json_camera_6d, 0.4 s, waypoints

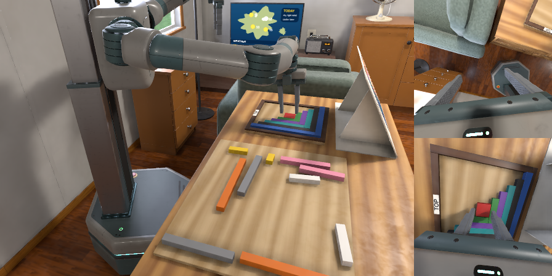R 337 -115 1232, 15 87 46, 92 6 -40, 48. L 55 -544 1504, 3 86 51, 7 51 -86, 128. Base. Camera 595, -3 -86 -51
{"right": {"position": [0.337, -0.115, 1.232], "rotation": [0.373, -0.484, 0.792, 0.916, 0.055, -0.397], "gripper": 0.048}, "left": {"position": [0.055, -0.544, 1.504], "rotation": [0.997, -0.063, 0.047, 0.073, 0.507, -0.859], "gripper": 0.128}, "base": [0.000, 0.000, 0.000]}

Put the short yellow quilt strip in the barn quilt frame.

{"right": {"position": [0.276, -0.071, 1.100], "rotation": [0.377, -0.483, 0.790, 0.923, 0.129, -0.362], "gripper": 0.029}, "left": {"position": [0.054, -0.544, 1.503], "rotation": [0.997, -0.064, 0.046, 0.073, 0.509, -0.858], "gripper": 0.128}, "base": [0.000, 0.000, 0.000]}
